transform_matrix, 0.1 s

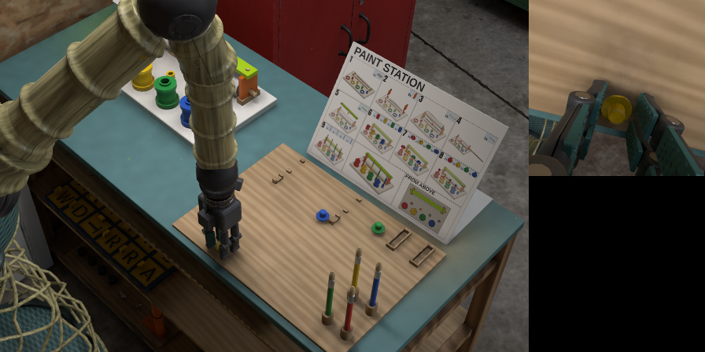R 474 -391 39, 0 0 -100, 7 -100 0, 32. Base. Camera -153 -1259 1407, 44 51 -73, 76 -65 0
matrix: 0.998 0.065 0.004 0.474 0.065 -0.998 -0.004 -0.391 0.004 0.004 -1.000 0.039; gripper: 0.032
base: 0.000 0.000 0.000

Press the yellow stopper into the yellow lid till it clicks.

matrix: 0.998 0.066 0.004 0.473 0.066 -0.998 -0.004 -0.391 0.004 0.004 -1.000 0.038; gripper: 0.000
